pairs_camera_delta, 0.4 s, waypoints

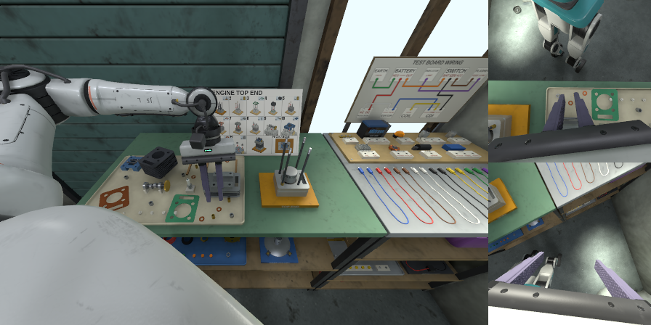R 438 138 157, 0 74 67, 83 38 -42, 128. L -86 97 473, 2 90 44, -99 8 -13, 23. Base. Head 34 42. Camera 506, 0 -74 -67

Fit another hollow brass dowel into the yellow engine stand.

R: position x=+0 y=+0 z=+0 | L: position x=-16 y=+35 z=+23 rotation rx=-2.0 ry=+7.4 rz=+4.4 | base forward=+0 left=+0 turn_left=+0.0
